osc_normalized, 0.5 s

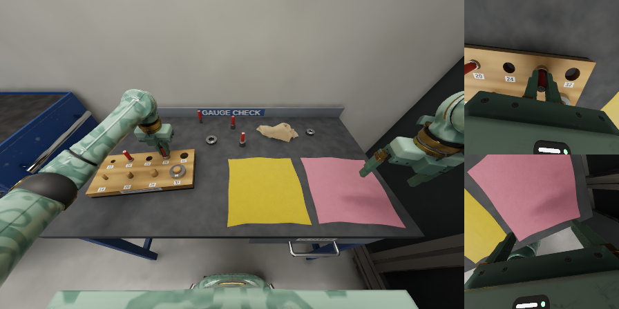R 379 -432 980, -1 -1 -100, -26 -97 1, 110. L 552 266 889, 0 0 -100, -1 -100 0, 14. Base. Head 0 50. Camera 152 0 1346, 64 0 -77, 0 -100 0

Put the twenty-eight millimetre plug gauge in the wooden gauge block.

[0.000, 0.000, 0.000, 0.000, 0.000, 0.000, -1.00, 0.000, 0.000, -0.043, 0.000, 0.000, 0.000, 0.99, 0.000, 0.000, 0.000, 0.000, 0.000]
